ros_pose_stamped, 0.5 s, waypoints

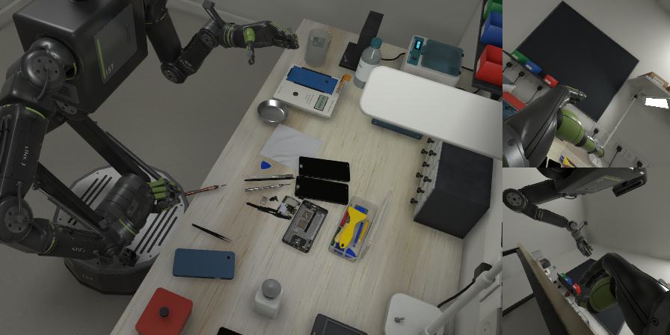R 338 -168 786, 63 75 -19, -26 44 86, 18, tips 15 20 125, 21 52 125, 4 52 123, -9 40 66, -22 39 59. L 461 130 1090, 67 -74 4, -66 -62 -42, 96, tips 15 12 123, 21 -106 124, 4 -106 125, -13 -107 122, -28 -104 102. Camera 715 -805 1783, -17 62 -77, 92 37 9
right_pose: {position: {x: 0.3379, y: -0.1683, z: 0.7860}, orientation: {x: 0.078, y: 0.767, z: 0.525, w: 0.360}}
right_gripper: {position: 0.0175}
right_thumb: {thumb_x: 0.0148, thumb_y: 0.0197, thumb_z: 0.1246}
right_index: {index_x: 0.0209, index_y: 0.0521, index_z: 0.1247}
right_middle: {middle_x: 0.0041, middle_y: 0.0523, middle_z: 0.1235}
right_ring: {ring_x: -0.0095, ring_y: 0.0400, ring_z: 0.0659}
right_little: {little_x: -0.0216, little_y: 0.0390, little_z: 0.0593}
left_pose: {position: {x: 0.4614, y: 0.1302, z: 1.0903}, orientation: {x: 0.558, y: -0.409, z: 0.708, w: 0.145}}
left_gripper: {position: 0.0960}
left_thumb: {thumb_x: 0.0150, thumb_y: 0.0120, thumb_z: 0.1231}
left_index: {index_x: 0.0211, index_y: -0.1056, index_z: 0.1242}
left_middle: {middle_x: 0.0040, middle_y: -0.1062, middle_z: 0.1253}
left_ring: {ring_x: -0.0126, ring_y: -0.1069, ring_z: 0.1215}
left_little: {little_x: -0.0281, little_y: -0.1044, little_z: 0.1022}

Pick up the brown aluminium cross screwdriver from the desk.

right_pose: {position: {x: 0.3385, y: -0.1668, z: 0.7663}, orientation: {x: 0.260, y: 0.626, z: 0.665, w: 0.312}}
right_gripper: {position: 0.0174}
right_thumb: {thumb_x: 0.0149, thumb_y: 0.0193, thumb_z: 0.1247}
right_index: {index_x: 0.0203, index_y: 0.0527, index_z: 0.1249}
right_middle: {middle_x: 0.0041, middle_y: 0.0522, middle_z: 0.1235}
right_ring: {ring_x: -0.0096, ring_y: 0.0400, ring_z: 0.0658}
right_little: {little_x: -0.0215, little_y: 0.0389, little_z: 0.0593}
left_pose: {position: {x: 0.4616, y: 0.1304, z: 1.0902}, orientation: {x: 0.557, y: -0.409, z: 0.708, w: 0.145}}
